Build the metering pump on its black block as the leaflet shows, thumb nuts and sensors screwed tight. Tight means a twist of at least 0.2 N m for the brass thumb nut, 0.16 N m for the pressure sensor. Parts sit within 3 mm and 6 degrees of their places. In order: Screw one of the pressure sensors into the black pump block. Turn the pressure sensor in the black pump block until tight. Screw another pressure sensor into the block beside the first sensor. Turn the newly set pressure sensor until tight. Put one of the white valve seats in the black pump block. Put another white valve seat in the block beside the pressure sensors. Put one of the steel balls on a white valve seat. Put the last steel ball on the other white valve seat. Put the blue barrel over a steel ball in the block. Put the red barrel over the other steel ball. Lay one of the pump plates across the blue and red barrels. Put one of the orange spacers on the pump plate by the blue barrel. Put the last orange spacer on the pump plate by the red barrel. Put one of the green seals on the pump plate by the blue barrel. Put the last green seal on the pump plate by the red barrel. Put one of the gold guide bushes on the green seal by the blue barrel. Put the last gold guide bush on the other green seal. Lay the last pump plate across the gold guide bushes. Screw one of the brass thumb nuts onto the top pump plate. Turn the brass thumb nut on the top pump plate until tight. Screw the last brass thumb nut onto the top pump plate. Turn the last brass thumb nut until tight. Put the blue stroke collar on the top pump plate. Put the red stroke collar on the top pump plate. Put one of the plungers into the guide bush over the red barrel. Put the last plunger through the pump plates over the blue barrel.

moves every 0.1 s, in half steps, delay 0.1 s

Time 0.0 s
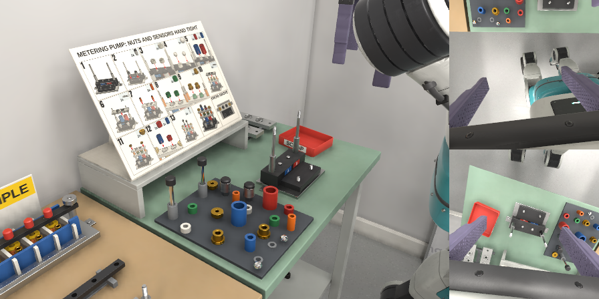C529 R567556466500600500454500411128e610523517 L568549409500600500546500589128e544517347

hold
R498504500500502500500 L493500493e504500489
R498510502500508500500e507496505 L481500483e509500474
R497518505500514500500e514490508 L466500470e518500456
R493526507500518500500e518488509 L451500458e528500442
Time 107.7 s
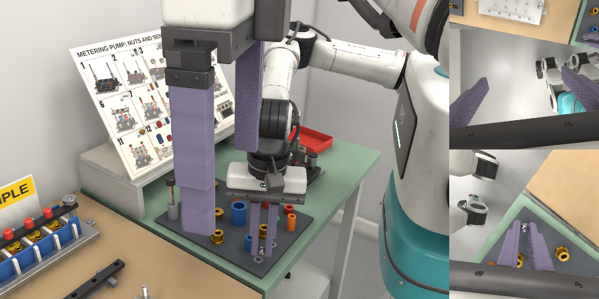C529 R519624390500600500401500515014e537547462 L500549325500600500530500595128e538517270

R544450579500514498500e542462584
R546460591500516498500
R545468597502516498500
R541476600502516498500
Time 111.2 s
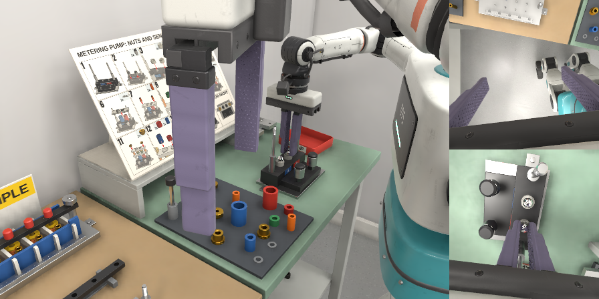C529 R542624476500600500420500560014e607557515 L500549325500600500530500595128e538517270

hold
hold
hold
hold
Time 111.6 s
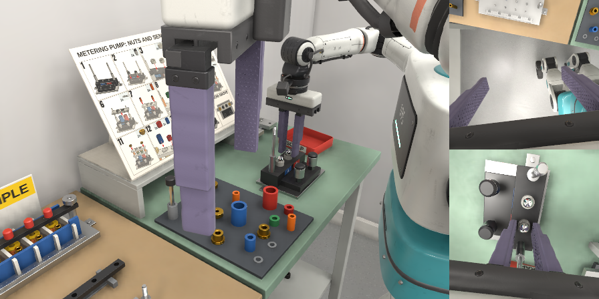C529 R542624476500600500420500560027e607557515 L500549325500600500530500595128e538517270

hold
R502484498
R504470491
R511466470e491482498
R520468445500500500521e483478497
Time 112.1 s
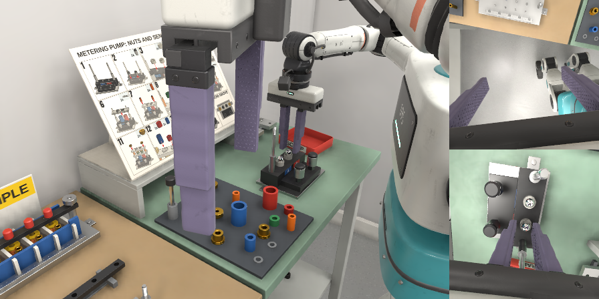C529 R543620475500600500420500560027e607556515 L500549325500600500530500595128e538517270

R524474424e466478494
R523482408e448478492
R516488399e425470482
R505492397e409466472
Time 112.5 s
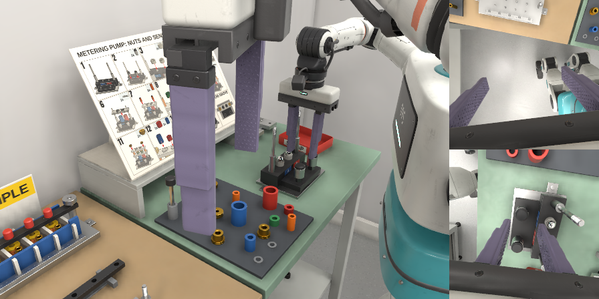C529 R547614454500600501420499560048e594549512 L500549325500600500530500595128e538517270

R489496400e396468459
R472500404e392472447
R449504412e397480440
R432508421e406490434
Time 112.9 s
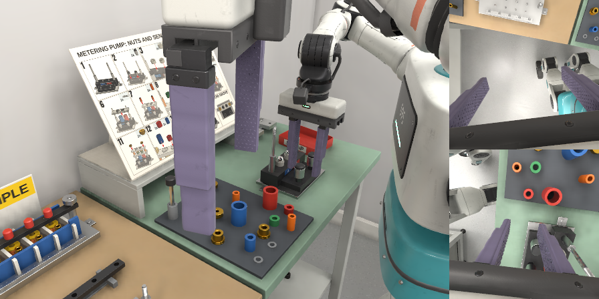C529 R541614433500600501420500560048e570542502 L500549325500600500530500595128e538517270

R419510436e424498441
R409512452
R408514465
R412516474
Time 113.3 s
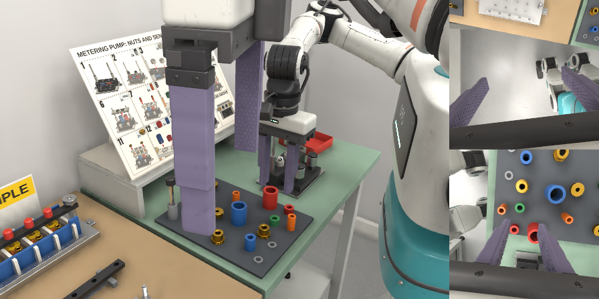C529 R522616422501600501420500560048e555543489 L500549325500600500530500595128e538517270

R424518484
R439516491
R458516496
R473516499
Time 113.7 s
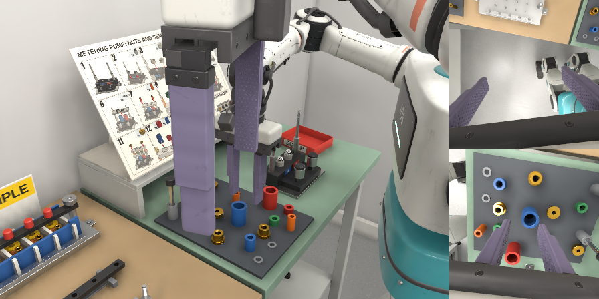C529 R509620419501600500420501560048e548546483 L500549325500600500530500595128e538517270

R488510500
hold
hold
hold
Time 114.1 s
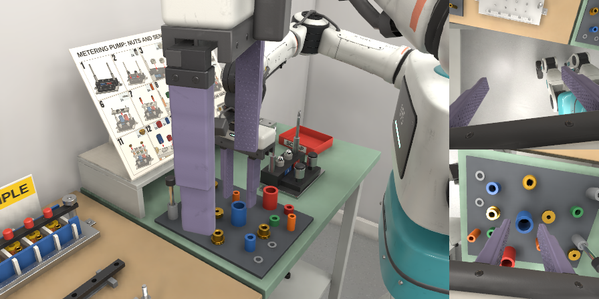C529 R508621419500600500420500560048e548547482 L500549325500600500530500595128e538517270

R498512500
R498524500
R500528500
R500528500
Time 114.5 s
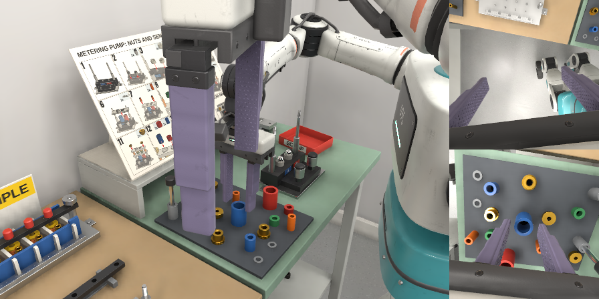C529 R507625419500600500420500560048e547549482 L500549325500600500530500595128e538517270

R500526500
R500520500
R500512500
R500508500
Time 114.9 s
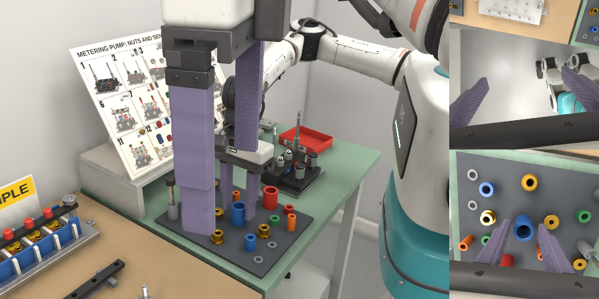C529 R508630419500600500420500560048e547551482 L500549325500600500530500595128e538517270

hold
R500502500
R500500500500500500460
R500500500500500500460
R500500500500500500460
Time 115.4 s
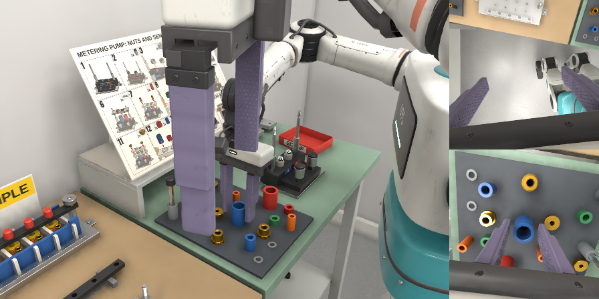C529 R508630419500600500420500560048e547552482 L500549325500600500530500595128e538517270

hold
R500500500500500500460
R500500500500500500490
R500500500500500500490
R500500500500500500490
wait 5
R505484503
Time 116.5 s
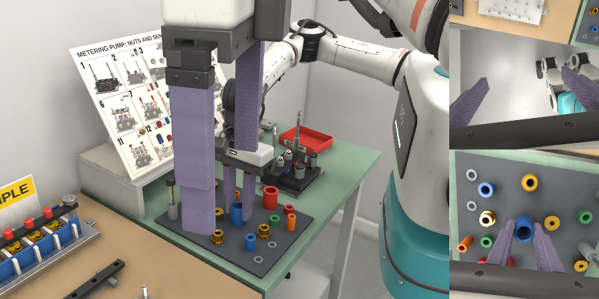C529 R507630419500600500420500560032e547552482 L500549325500600500530500595128e538517270

R509468506
R519452513e517470515
R530440521e527462523
R541428533
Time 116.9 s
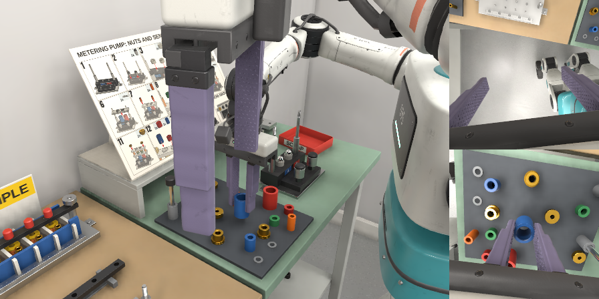C529 R511622421499600500420500560032e551546486 L500549325500600500530500595128e538517270

R547422542
R550422548
R549424552
R545428557
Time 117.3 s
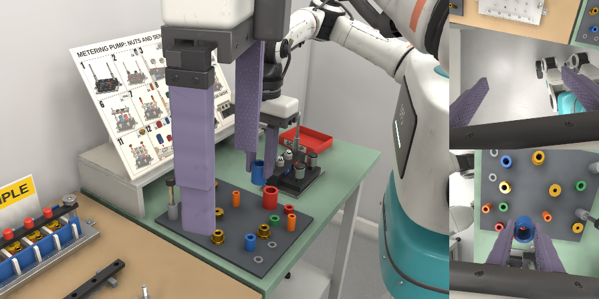C529 R521605431499600500420499560032e564539496 L500549325500600500530500595128e538517270

R543430563
R538436572
R533442579e570494538
R529456588e569502534
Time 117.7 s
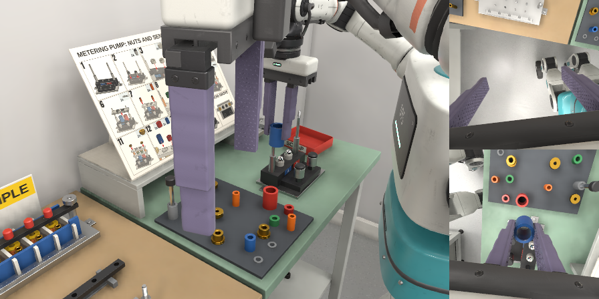C529 R529592443499600499420500560032e575537502 L500549325500600500530500595128e538517270

R523476591e565516532
R514516585e557532530
R505556570e546542526
R502580542e530542519
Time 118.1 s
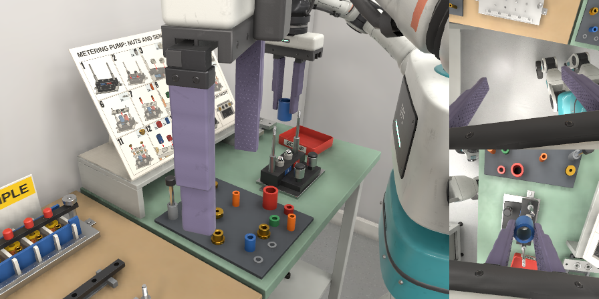C529 R535590464500600499420500560032e592543511 L500549325500600500530500595128e538517270

R499584516e516532511
R498574502
R500560500
R500542500
